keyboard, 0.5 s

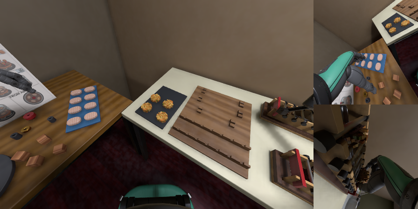R 704 338 207, 66 51 -55, 64 -1 77, 33, tips 15 13 124, 15 77 125, 6 44 66, -10 41 59, -22 41 54. L -403 202 190, 1 100 0, -41 0 -91, 96, tips 15 12 123, 21 -106 124, 4 -106 125, -13 -107 122, -28 -104 102. Base. Camera 422, 0 74 67, 100 0 0

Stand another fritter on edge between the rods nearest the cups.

R> f5 x15 thumb 0 -1 0 index 0 1 0
